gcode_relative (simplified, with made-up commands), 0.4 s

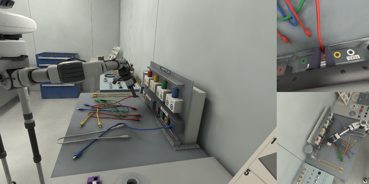R 797 287 889, 40 13 -91, -33 94 -1, 13. Base. Camera 926 -680 1240, -10 94 -32, 99 13 5

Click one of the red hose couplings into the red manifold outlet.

G91 G1 X23.4 Y6.3 Z-17.3 A0.1 B-0.2 C0.5 S0.0
